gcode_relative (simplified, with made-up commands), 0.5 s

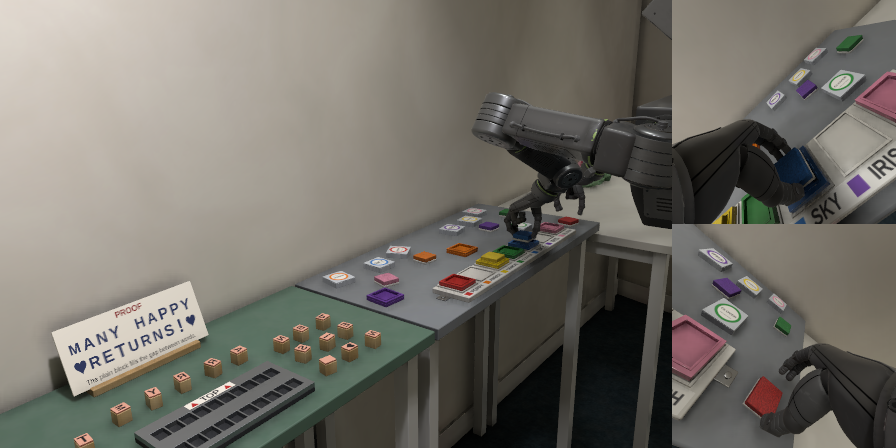R 429 -365 45, 0 0 -100, 99 -17 0, 52, tips 13 7 105, 20 71 105, 5 71 105, -9 34 55, -18 33 50. L 435 -89 49, 0 0 -100, -100 1 0, 37, tips 12 -14 105, 20 -63 106, 5 -64 105, -8 -36 47, -19 -35 42. Base. Camera -230 1364 555, 64 -71 -29, -75 -66 -5

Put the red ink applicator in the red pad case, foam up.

T1 G91 G1 X0.0 Y0.8 Z-3.9 A0.1 B0.0 C-0.5 S52.2
T2 G91 G1 X0.3 Y0.8 Z-0.7 A0.1 B0.0 C0.5 S21.9
